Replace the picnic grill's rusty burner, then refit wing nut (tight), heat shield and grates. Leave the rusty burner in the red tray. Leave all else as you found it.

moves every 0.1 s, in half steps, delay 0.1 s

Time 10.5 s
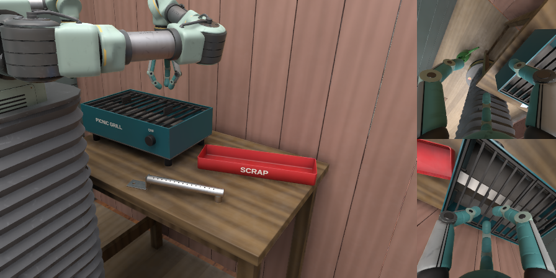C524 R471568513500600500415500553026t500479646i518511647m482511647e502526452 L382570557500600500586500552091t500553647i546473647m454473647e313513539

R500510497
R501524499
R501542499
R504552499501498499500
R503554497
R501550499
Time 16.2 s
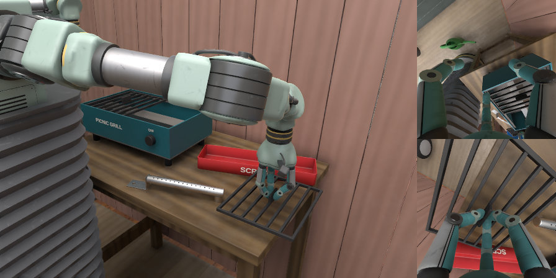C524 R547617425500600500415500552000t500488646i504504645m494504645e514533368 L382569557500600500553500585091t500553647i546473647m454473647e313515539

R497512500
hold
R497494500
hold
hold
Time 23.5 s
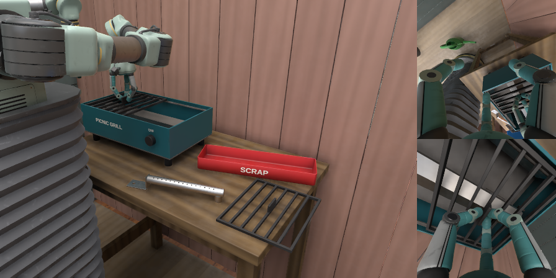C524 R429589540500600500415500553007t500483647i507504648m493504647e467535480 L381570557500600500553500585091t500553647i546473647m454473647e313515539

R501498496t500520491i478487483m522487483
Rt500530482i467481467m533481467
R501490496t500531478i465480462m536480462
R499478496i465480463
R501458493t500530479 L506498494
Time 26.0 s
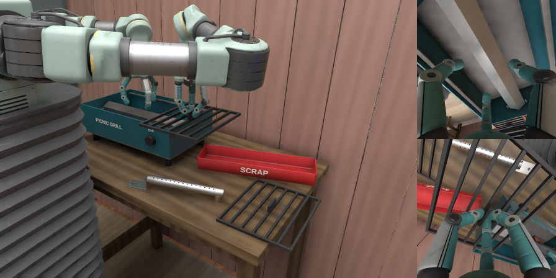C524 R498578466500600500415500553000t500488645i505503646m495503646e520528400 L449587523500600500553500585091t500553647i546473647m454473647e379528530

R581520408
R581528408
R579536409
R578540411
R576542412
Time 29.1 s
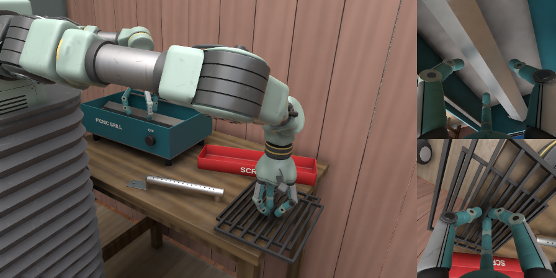C524 R545616415500600501416500554020t500478646i513508646m486508646e512527360 L450597523500600500553500585091t500553647i546473647m454473647e379535529

R497450497t500501501m495502501 L496512499
R497462497t500503500 L497506497
R499478499m501500500
Rm501500500 L497500500501498499500
hold
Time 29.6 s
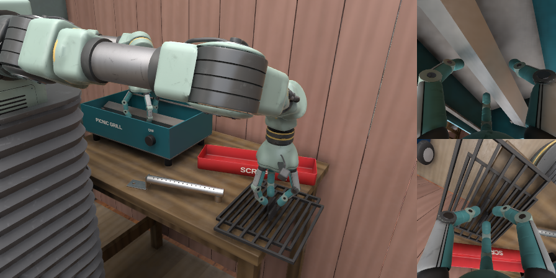C524 R545609415500600501416500554027t500478647i518511647m481511646e511525358 L450600523500600500554500584091t500553647i546473647m454473647e379536529

R497496500
hold
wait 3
R494498500
hold
hold
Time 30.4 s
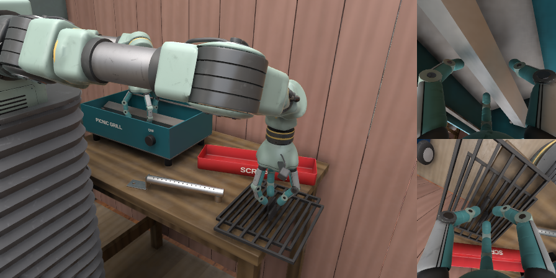C524 R545609415500600501416500554027t500478647i518511647m482511646e511525358 L450600523500600500553500585091t500553647i546473647m454473647e379536529

R497496500
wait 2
Rt500492500i508504500m492504500 Lt500492500i493504500m507504500
Rt500490500i509505500m491505500 Lt500489500i490506500m510506500
Rt500492500 Lt500489500i490506500m510506500
Lt500502500m510506500
L497496497t500499499i499501499m501501499
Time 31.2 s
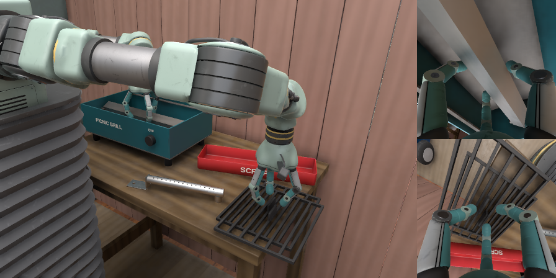C524 R545609415500600501416500554045t500469647i526515647m474515646e511525358 L450600523500600500553500585076t500547647i539477647m461477647e379536529

Lt500484497i484511496m515510496
Lt500468491i470519488m528518488
Lt500460486i461525479m538525479
R494492503500498500500 L497490500t500460485i470525482m530525482
R489482508500494500500 L497478500t500455482i479527485m521527485
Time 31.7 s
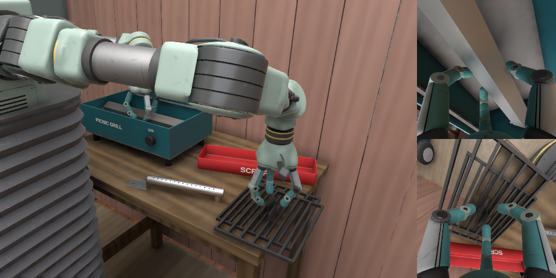C524 R545609415500600501416500554047t500469647i527516647m473516646e511525358 L450600523500600500553500585051t500546646i517480642m483480642e379536529

R479468524500486500500 L497462500t500458485i479523485m521523485
R466456542499474499500 L497450497
R456450561499466499500 L497442497
R449452571500460500500 L497438500t500459485i485523487m515524487
R446456574500458500500 L489434494t500461487i488522490m511522490
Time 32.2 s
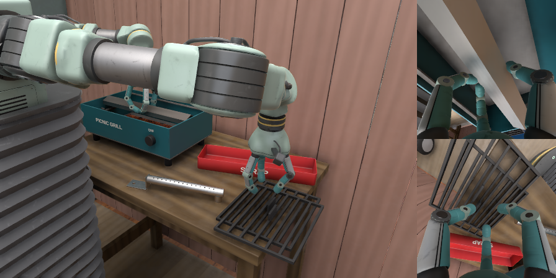C524 R539602424500600500408500539047t500469647i527516647m473516646e512526361 L450591523500600500553500585045t500546646i510479640m491479640e379529530

R443458576500456500500 L476426484t500463488i490520491m509521491
R442458575500456500500 L450434467t500465489i492519492m508520492e470472518
R443458574501456499500e521506561 L422454448t500466490i493519493m507519493
R443458574500456500500 L400476434i494518494m506518494
R445458575500456500500 L390490427t500467490m505518494
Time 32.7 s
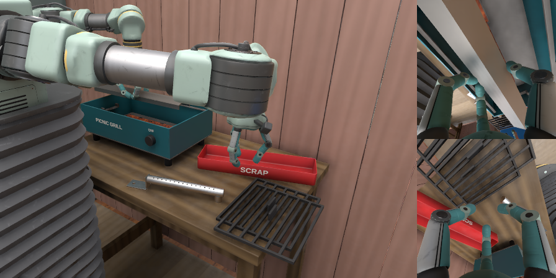C524 R527593441500600500400500506047t500469647i527516647m473516646e516528372 L440579516500600501553499585045t500546647i510480640m491479640e370524535

R445460575500456500500 L388496425499500501500i494518494
R445460575500456500500 L390498424
R445460575500456500500 L390504424
R443460574500456500500 L391514425t500468491i495518494m505518494
R443460574500458500500 L407540438
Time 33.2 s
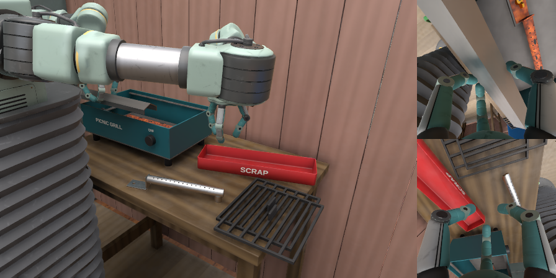C524 R515584458500600500404500471047t500469647i527516647m473516646e520528390 L416579500500600501553499585045t500546646i510479641m490479640e357528539

R443460574500458500500 L434574456
R445460575500456500500 L463598475m505518495
R446460576500456500500 L483608489
R446460574500456500500 L493608496
R446460571501458499500 L497606497
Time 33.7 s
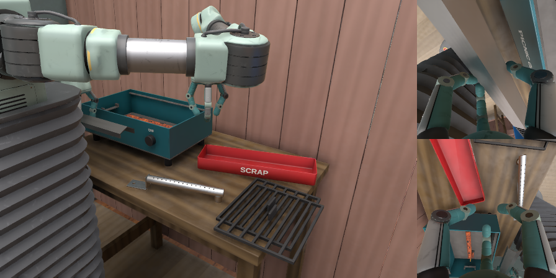C524 R503576475500600500419500441047t500469647i527516647m473516646e519525410 L405598492500600500553500585046t500546647i510479641m490479640e352544538

R452464562501464499500 L497600497
R463472545500472500500 L497592497
R477482528500484500500 L497576500
R489490511501492501500 L497554500
R494494503 L499530499
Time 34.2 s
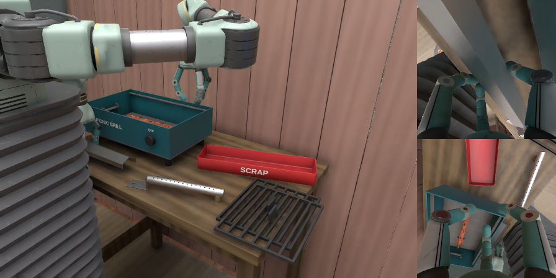C524 R495570487500600500435500424047t500469647i527516647m473516646e517521421 L405620492500600500553500585046t500546647i510479641m490479641e349557535

hold
L499500499
hold
hold
Li495517494m506517494
L499498499t500476495i493509496m507510496
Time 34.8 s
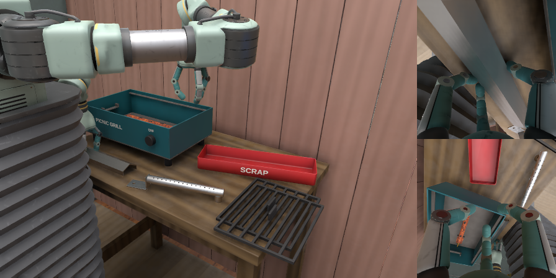C524 R494570487500600501436500424047t500469647i527516647m473516646e517521421 L405623492500600500553500585046t500546646i510479641m490479641e349558534

Lt500492499i498504499m502505499
Lt500501500i501500500m499500500
L497498500500502500500t500503500i502500500m498500500
L497496500t500503500i503500500m497499500
L497484500t500503500i504499500m496499500
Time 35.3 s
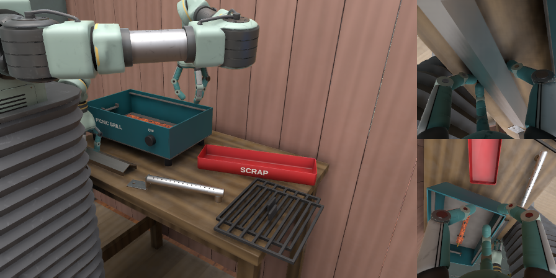C524 R495570487500600501435500424047t500469647i527516647m473516646e517521421 L405623492500600500554500584052t500550647i512477641m488477641e349558534

L499468499t500512500i525492504m475492504
L499436499t500512500i531493505m471494505
L499408499t500506500i526495504m474496504e510452516
Re499492507 L497382500t500498500i515500502m485500502
L497372500t500494500m492501501
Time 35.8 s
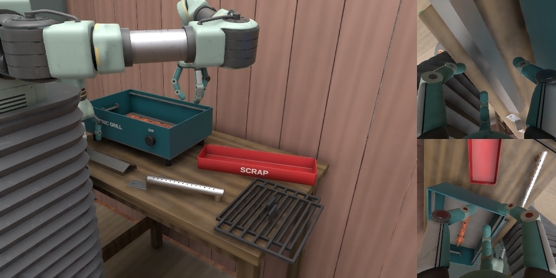C524 R495570487500600500436500424047t500469647i527516647m473516646e517521421 L405608492500600500554500584091t500560647i542472646m458472646e351549537

L500368503500496500500t500494500i503502500
L503374508500490500500i502501500m498501500
L510398521500480500500
L518428533499470501500t500499500
L523458542499460501500
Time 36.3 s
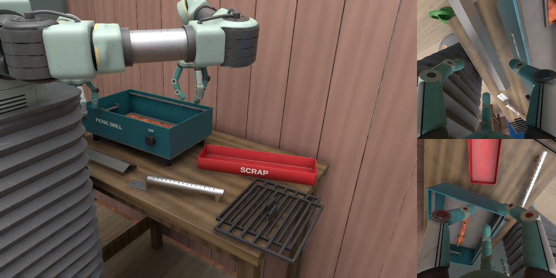C524 R495570487500600501435500424047t500469647i527516647m473516646e517521421 L407583496500600500545500590090t500554647i546473647m455474647e353533540

L525476545500458500500
L524486547500456500500
L525492545500456500500
L525496545500456500500
L525498545501458499500
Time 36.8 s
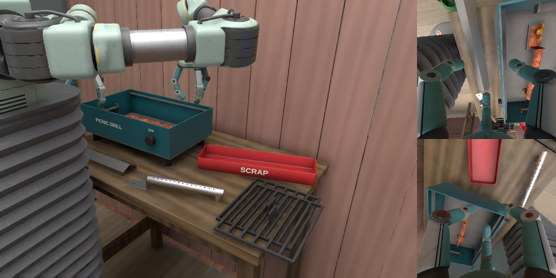C524 R494570487500600501435500424047t500469647i527516647m473516646e517521421 L413580506499600499512501599090t500554647i546473647m455474647e353531540

L527498547501458499500
L527498547501456499500
L525498545500456500500
L525498545500456500500
L524500547501458499500
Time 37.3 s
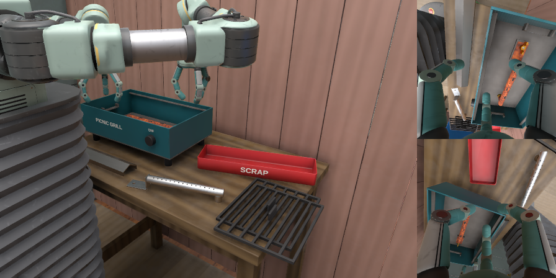C524 R495570487500600501435500424047t500469647i527516647m473516646e517521421 L419580517500600499478500598090t500554647i546473647m455474647e354532539

L524504547501458499500
L525508545501458499500
L525514545500456500500
L525518545500456500500
L525524545501456499500
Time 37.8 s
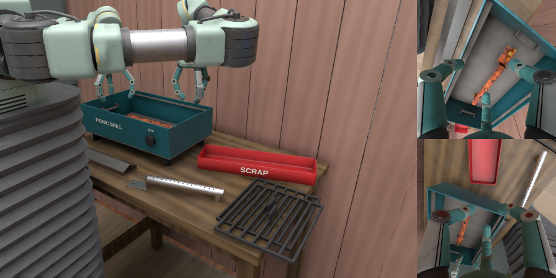C524 R495570487500600501435500424047t500469647i527516647m473516646e517521421 L426583528500600499446500584090t500554647i546473647m454474647e357534538

L525530545501458499500
L525538545501458499500
L525546545500458500500
L524550544501460499500e527526487
L518544533501468499500e521518490
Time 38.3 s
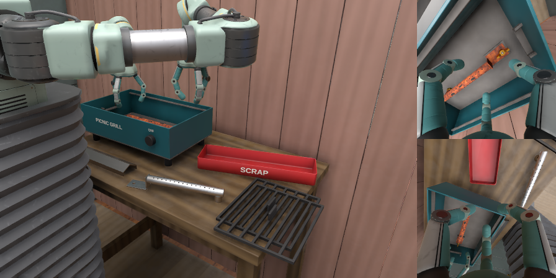C524 R495570487500600501435500424047t500469647i527516647m473516646e517521421 L432592538500600499422500562090t500554647i546473647m454474647e362540536

L510530524501478499500e517506494
L504514513500488500500
L501504507
L500500500501498499500
L499498499501498499500
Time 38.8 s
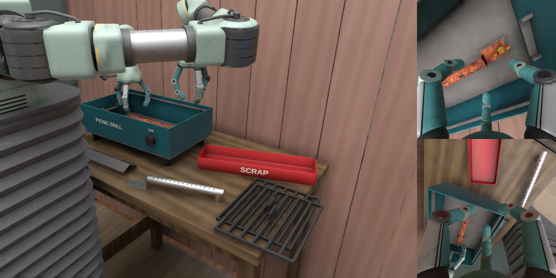C524 R495570487500600501435500424047t500469647i527516647m473516646e517521421 L434596542500600500416500554090t500554647i546473647m454474647e364541535

hold
hold
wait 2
L496510499
L497522500
L497538500
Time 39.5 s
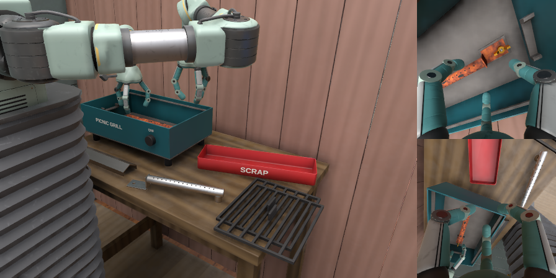C524 R495570487500600501435500424047t500469647i527516647m473516646e517521421 L434597542500600500415500553090t500554647i546473647m454474647e364542535

L497546500
L496544499
L494536500
L484520499
L473510499
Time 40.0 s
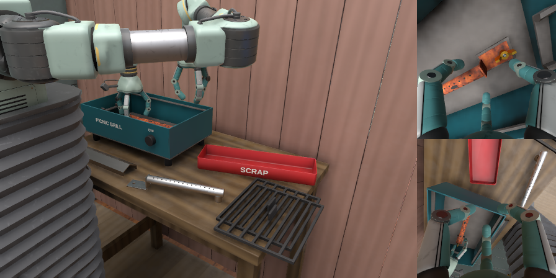C524 R495570487500600501435500424047t500469647i527516647m473516646e517521421 L434607542500600500415500553090t500554647i546473647m454474647e363548534

L469502494
L475498489
L480498483
L484498482
L489498477
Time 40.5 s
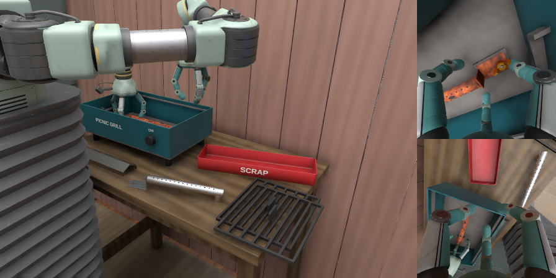C524 R494570487500600501436500424047t500469647i527516647m473516646e517521421 L429608540500600500415500553089t500553647i546473647m454474647e358549535

L493498479
L496498482
hold
hold
Lt500499500
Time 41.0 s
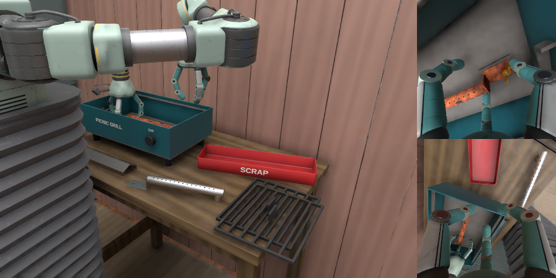C524 R495570487500600501435500424047t500469647i527516647m473516646e517521421 L428608537500600500415500553090t500554647i546473647m454474647e357550535

hold
L500496497
L507496487
L518496476t500498500
L527498473t500499500
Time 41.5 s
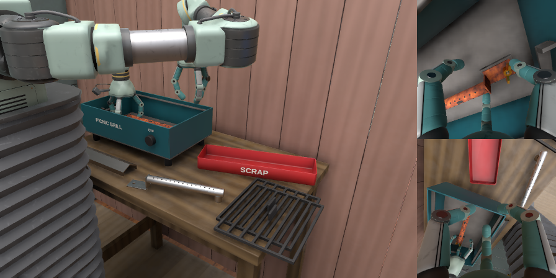C524 R494570487500600500435500424047t500469647i527516647m473516646e517521421 L429608536500600500415500553090t500554647i546473647m454474647e359550535

L531498480
L528496494t500498500
L524496510t500497500
L517496523
L510496533
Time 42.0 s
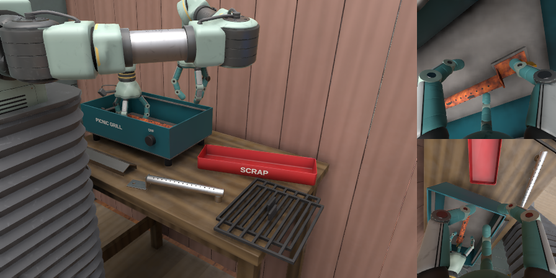C524 R495570487500600501435500424047t500469647i527516647m473516646e517521421 L435608534500600500415500553090t500554647i546473647m454474647e365549533

L500496537
L492496540
L480498534
L473498527
L469498511t500503500
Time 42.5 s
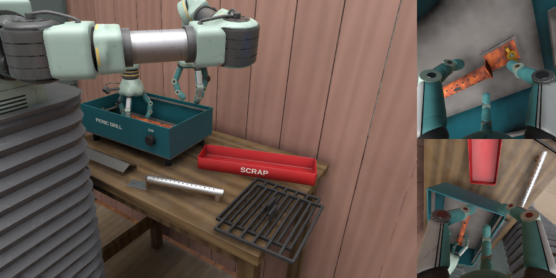C524 R495570487500600501435500424047t500469647i527516647m473516646e517521421 L435608541500600500415500553087t500549647i546473647m454474647e364548534

L467496499t500504500
L472498483t500505500
L479498473
L487498465t500504500
L496496462
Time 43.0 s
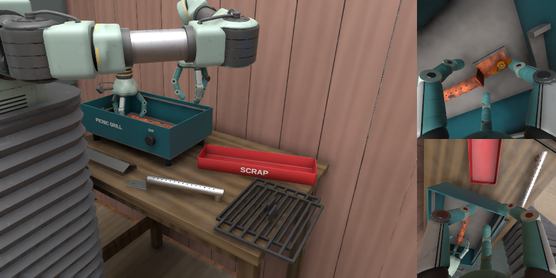C524 R494570487500600501435500424047t500469647i527516647m473516646e517521421 L430608540500600500415500553090t500553647i546473647m454474647e359549535

L504498462
L513498465t500499500
L521498473
L524496484t500497500
L525496500t500496500
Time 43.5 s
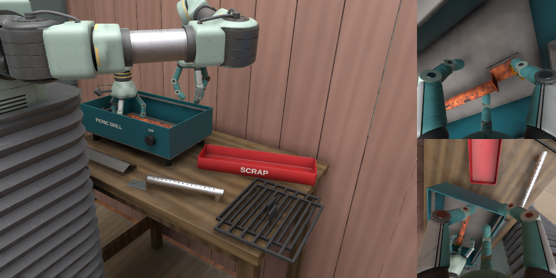C524 R494570487500600501436500424047t500469647i527516647m473516646e517521421 L432608533500600500415500553092t500557647i546473647m454474647e362550534

L523496511t500495500
L516496524t500495500
L510496533t500495500
L500496537
L492496540
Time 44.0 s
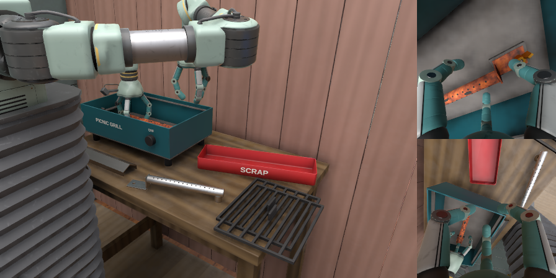C524 R495570487500600501435500424047t500469647i527516647m473516646e517521421 L436608536500600500415500553088t500551646i546473647m454474647e366548533

L480498534
L473498527t500503500
L469498511t500504500
L469498500t500505500
L473498484
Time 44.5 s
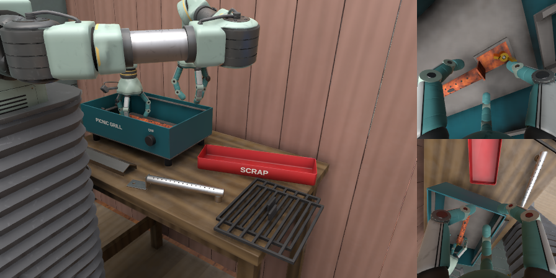C524 R495570487500600500435500424047t500469647i527516647m473516646e517521421 L432607543500600500415500553088t500550646i546473647m454474647e361548535

L479498473t500504500
L487498465
L494496460t500503500
L504496462
L513496465
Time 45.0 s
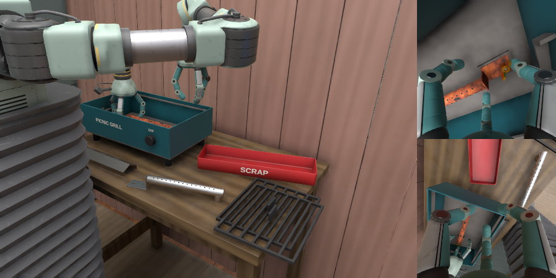C524 R495570487500600501436500424047t500469647i527516647m473516646e517521421 L429607537500600500415500553092t500556646i546473647m454474647e359549535

L521498473t500498500
L525498483t500497500
L524498499t500496500
L523496511t500495500
L517496525t500495500
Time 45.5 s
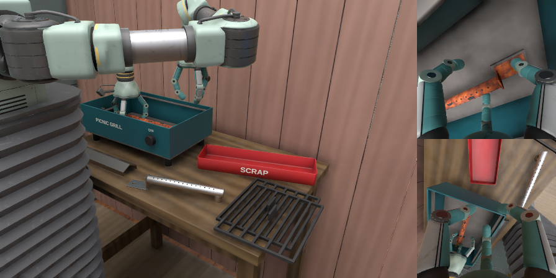C524 R495570487500600501435500424047t500469647i527516647m473516646e517521421 L434608533500600500415500553092t500556646i546473647m454474647e364549533

L510496533t500495500
L500496537
L492496540
L480498534
L473498527t500503501
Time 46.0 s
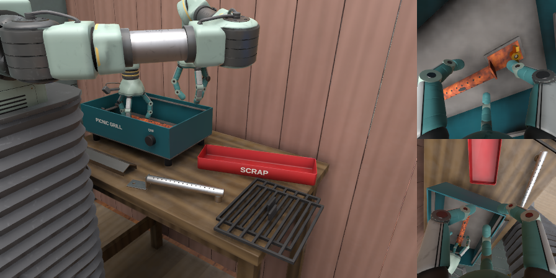C524 R495570487500600501435500424047t500469647i527516647m473516646e517521421 L436607540500600500415500553087t500549646i546473647m454474647e365547533

L469498511
L469498500t500504501
L473498484t500504500
L479498473t500504500
L487498465
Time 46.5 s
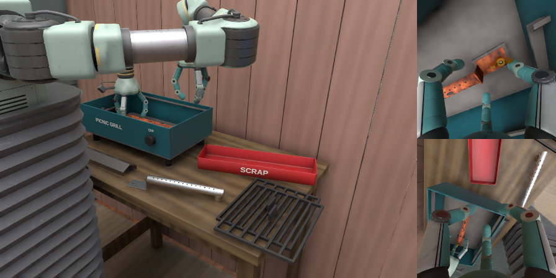C524 R494570487500600501435500424047t500469647i527516647m473516646e517521421 L430607541500600500415500553089t500552647i546473647m454474647e359548535

L494496460t500503500
L504496462t500502499
L513496465t500500499
L521498473t500498499
L524498484t500496500
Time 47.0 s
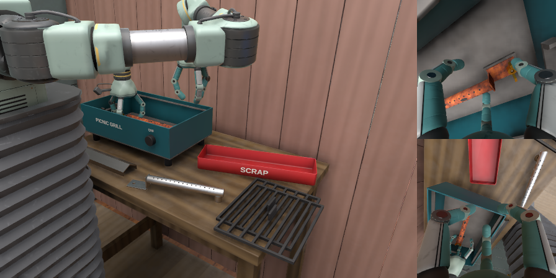C524 R494570487500600501436500424047t500469647i527516647m473516646e517521421 L431607534500600500415500553093t500558646i546473647m454474647e361549534

L524496499t500495500
L523496508
L514496511t500495500
hold
Lt500496501
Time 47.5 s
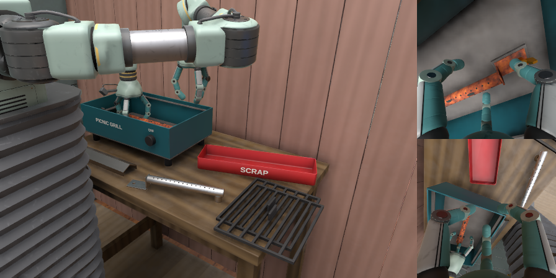C524 R495570487500600501435500424047t500469647i527516647m473516646e517521421 L436607534500600500415500553090t500553646i546473647m454474647e365548533

hold
hold
L501498513t500499500
L503498525t500500499
L499498535t500501500
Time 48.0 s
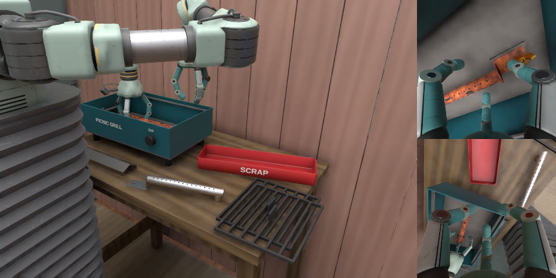C524 R494570487500600501435500424047t500469647i527516647m473516646e517521421 L436607536500600500415500553088t500550647i546473647m454474647e366548533

L490498538t500502500
L480498534t500503500
L472498525t500504500
L470496510
L470496499
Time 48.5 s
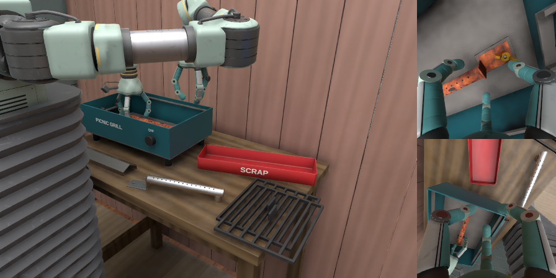C524 R494570487500600500436500424047t500469647i527516647m473516646e517521421 L433607543500600500415500553089t500553647i546473647m454474647e362547534

L475496483
L479498473
L487498465
L496498462
L506498463
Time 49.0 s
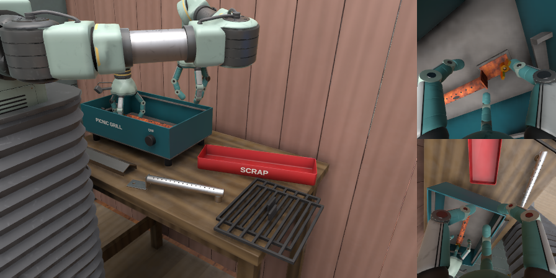C524 R495570487500600501435500424047t500469647i527516647m473516646e517521421 L429607536500600500415500553090t500553647i546473647m454474647e359548535

L513496467
L520496475
L524496484
L523498500
L521498513
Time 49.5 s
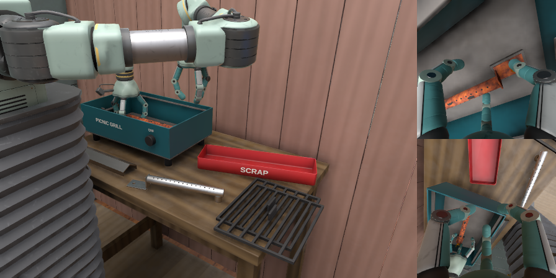C524 R495570487500600501435500424047t500469647i527516647m473516646e517521421 L434607533500600500415500553090t500553647i546473647m454474647e363548534

L516496524
L509496531
L499496535
L490498535
L480498531
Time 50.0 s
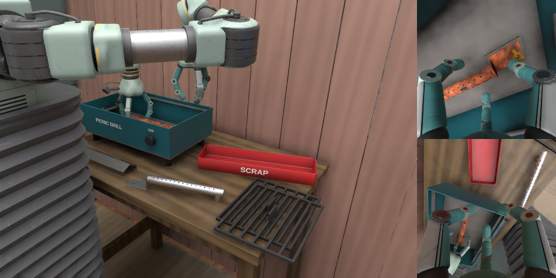C524 R495570487500600501435500424047t500469647i527516647m473516646e517521421 L436607539500600500415500553089t500552647i546473647m454474647e365547533

L476498524
L472496511
L472496500
L475496486
L479498476
